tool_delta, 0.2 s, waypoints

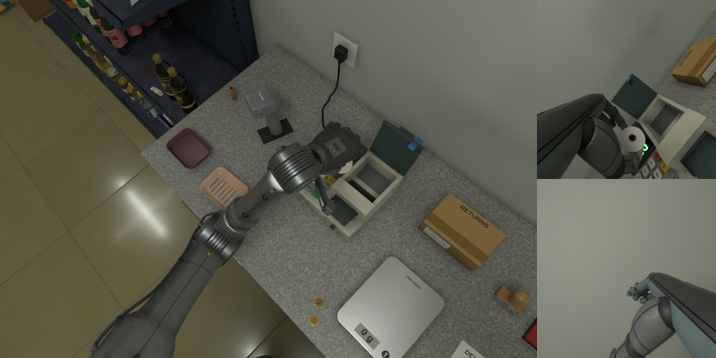R 271 242 146, -15 -14 98, 99 4 16, 114, tips 18 -13 147, 25 124 148, 5 125 149, -15 125 145, -33 123 122. L 96 782 400, 2 95 31, -84 18 -51, 27, tips 18 -25 148, 18 -86 149, 7 -54 74, -12 -51 67, -26 -50 61. Camera 960, -9 91 41, 99 10 0

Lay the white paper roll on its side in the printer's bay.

R500500500500500500500 L562445505496482479485t501481496i502518496m500500501r500500500l501501501
